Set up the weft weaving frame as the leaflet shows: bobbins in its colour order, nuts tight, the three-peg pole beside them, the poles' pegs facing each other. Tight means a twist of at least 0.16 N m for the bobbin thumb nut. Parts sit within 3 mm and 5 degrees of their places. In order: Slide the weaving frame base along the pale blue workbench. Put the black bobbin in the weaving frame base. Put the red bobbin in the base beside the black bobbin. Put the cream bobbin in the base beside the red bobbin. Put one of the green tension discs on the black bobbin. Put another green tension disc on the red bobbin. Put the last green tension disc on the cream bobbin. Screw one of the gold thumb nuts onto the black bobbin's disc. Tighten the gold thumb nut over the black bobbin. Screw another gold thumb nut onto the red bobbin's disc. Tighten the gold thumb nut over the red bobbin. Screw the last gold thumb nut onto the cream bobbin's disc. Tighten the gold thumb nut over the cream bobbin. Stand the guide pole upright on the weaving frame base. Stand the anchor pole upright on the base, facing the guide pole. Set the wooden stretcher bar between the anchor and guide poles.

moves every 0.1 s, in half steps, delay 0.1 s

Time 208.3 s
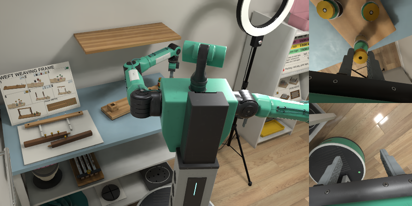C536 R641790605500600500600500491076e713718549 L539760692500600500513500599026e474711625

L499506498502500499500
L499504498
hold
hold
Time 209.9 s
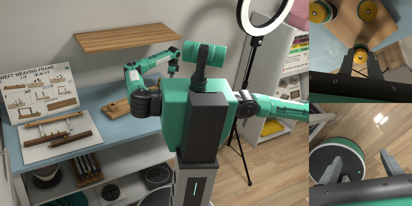C536 R641790605500600500600500491076e713718549 L539766692500600500527500596025e474712625

L498498496500604500500e505492502
L498498496500612500500
L498498496502614499500
L498498496502614499500e504492503
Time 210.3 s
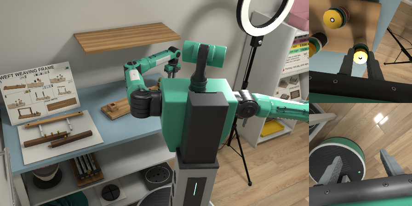C536 R641790605500600500600500491076e713718549 L539766692500600500586500551025e474711625

L498498496502614499500
L497498495502612499500
L497498495502612499500
L496498495500614500500e502494499
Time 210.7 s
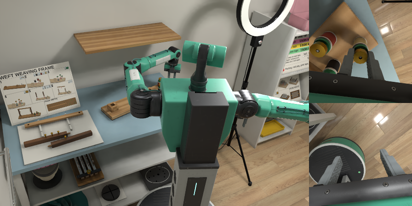C536 R641790605500600500600500491076e713718549 L539766692500600500596500471025e474710625

L496498495500614500500
L496498495503614501500
L496498495503612501500e504496503
L496498495501612502500
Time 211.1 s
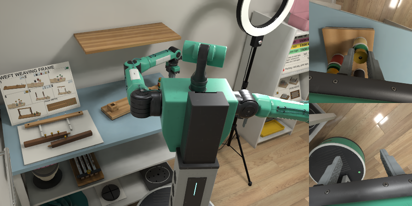C536 R641790605500600500600500491076e713718548 L540766692500600500543500410025e474709625

L496498495501612502500
L494498496503614501500e501492502
L494498496503614501500
L495498498503614501500
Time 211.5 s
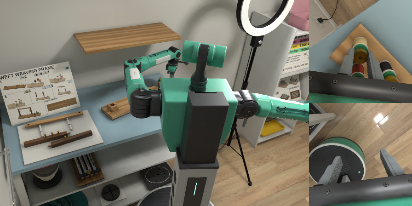C536 R641790605500600500600500491076e713718549 L540766692500600500463500407025e474708625

L495498498502614499500
L495498498502614499500e503496501
L495498498502612499500
L495498498502612499500
